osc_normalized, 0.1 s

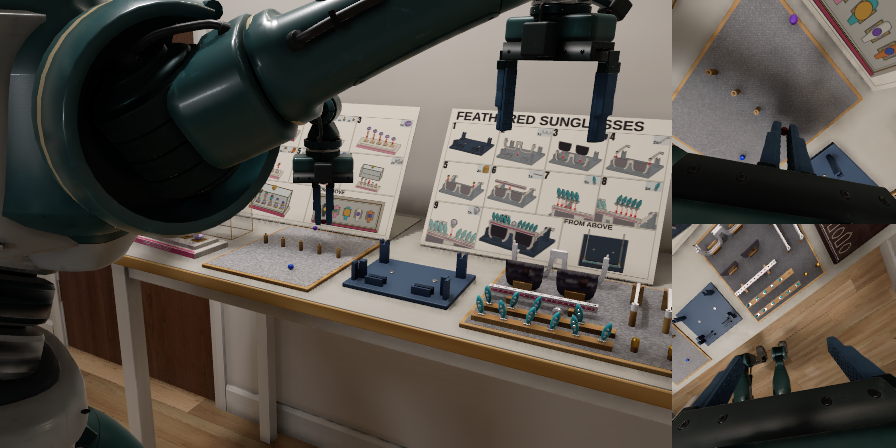R 489 -257 297, 0 0 -100, 0 -100 0, 110. L 509 212 74, 1 0 -100, 81 -59 1, 10. Base. Camera -120 -647 376, 58 76 -28, 79 -61 1

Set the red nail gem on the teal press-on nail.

[0.000, 0.000, 0.000, 0.000, 0.000, 0.000, -1.00, -0.093, 0.108, 0.040, -0.003, 0.004, 0.008, 1.00, 0.000, 0.000, 0.000]
